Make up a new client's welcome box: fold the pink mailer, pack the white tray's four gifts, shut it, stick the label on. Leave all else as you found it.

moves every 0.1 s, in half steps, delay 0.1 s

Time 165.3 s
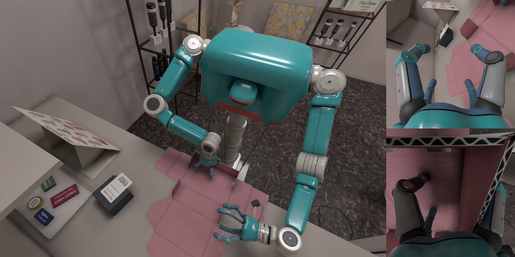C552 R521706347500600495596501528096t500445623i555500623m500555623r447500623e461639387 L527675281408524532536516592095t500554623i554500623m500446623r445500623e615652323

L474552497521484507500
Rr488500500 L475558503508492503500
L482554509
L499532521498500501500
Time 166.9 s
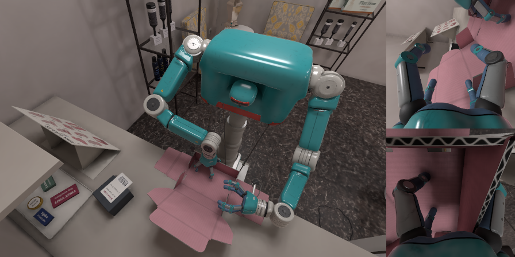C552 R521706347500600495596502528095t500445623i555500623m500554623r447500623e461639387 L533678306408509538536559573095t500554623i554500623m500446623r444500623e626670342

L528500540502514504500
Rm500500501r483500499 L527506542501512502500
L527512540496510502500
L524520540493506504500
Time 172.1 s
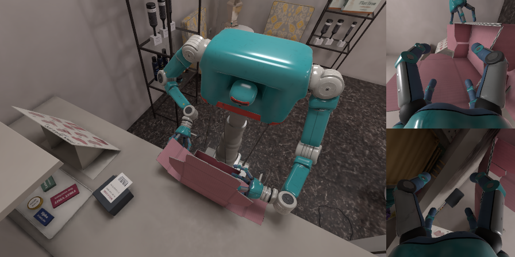C552 R481700371469547417473412461096t500445623i553500623m500555623r445500623e461664476 L543680322412507548538569561097t500556623i554500623m500446623r444500624e635675352

R513446458548458552500e438482388 L503520496t500508498r481500494
R516448456549458554500i503500499e455486375 L503516496
R520454455548456557500i503500499e469484368 L503512496t500507498
R522460454547452559500e480480363 L503508496t500506498
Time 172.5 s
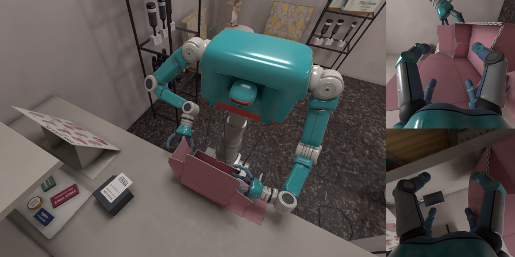C552 R485690363472563427522431432096t500445623i555500623m500555623r445500623e447659454 L543680322412507548539569561099t500558623i554500623m500446623r443500623e635675353

R525470455546450558500i499500500e490474367 Lt500504499r484500495
R525478455544448559500e498468374 L499514498t500501500
R525484456539444557500e502460386 Lt500495501i497500500m500502500r497500499
R528494457537440553500 Lt500490501i491500500m500508500r513500502
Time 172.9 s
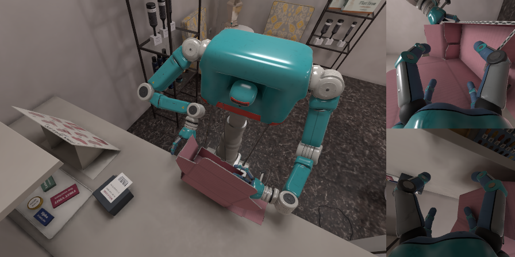C552 R489684355469571437570473434092t500445623i555500623m500551624r445500623e444653428 L544680322412508547539569561100t500559623i554500623m500446623r434500621e636675352

R527504455537436553500m500505499 Lt500487501i485500500m500514500r525500503
R523514455536434551500t500506500i494500500m500496499r505500500 Lt500488500i485500500m500515500r523500502
R519526457534434550500t500512500i487500500m500489499r511500500 Lt500504500i508500500m500493500r499500500
R511534459531438549500t500511500i487500500m500489500r511500500 Lt500510499
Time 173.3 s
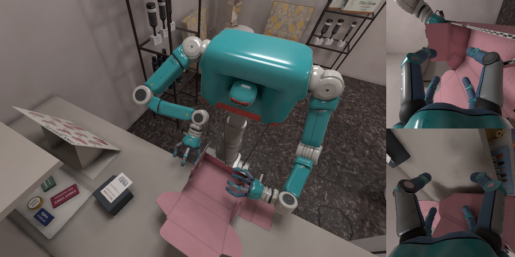C552 R495686346470575442595518474084t500449623i552500623m500546623r448500623e444644409 L544681322412508548540568562073t500545624i541500623m500459624r456500623e636675352

R498538468524448544500t500508500i488500500m500488500r511500500
R491534478515460535500t500505500i488500500m500488500r512500500 Lt500503499
R493520490507476519500t500509500i488500500m500488500r512500500
R499508498504492505500t500512500i488500500m500488500r512500500 Lt500499500
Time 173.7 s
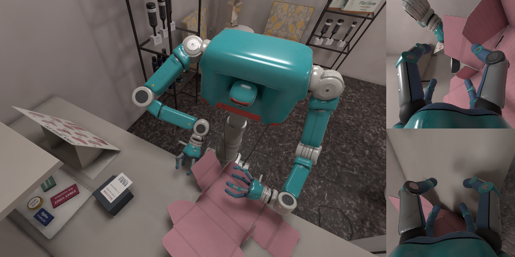C552 R494694340467575442588547511059t500460623i537500623m500532623r462500623e447637399 L543681322412507548539568562096t500555623i554500623m500446624r446500623e635675353

R498504501504500498500t500512500i488500500m500487500r513500500
R498502501503500496500t500512500i488500500m500487500r513500500
R499502503503498496500t500512500i488500500m500494500r513500500
R499504503503498496500t500512500i489500500m500495500r512500500
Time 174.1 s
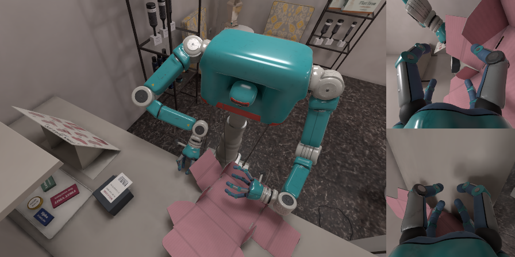C552 R494695339469576443588546514029t500475623i523500623m500518624r476500624e446636399 L543681322412507548539568562095t500555623i554500623m500446623r446500623e635675353

R499504503503500496500t500506500i494500500r507500500
R498502501501500497500t500505499i496500499m500497499r505500499
R498502501501498497500t500504498i495500497m500494497r506500497
R498502501501498497500t500501500i499500500m500499500r501500500
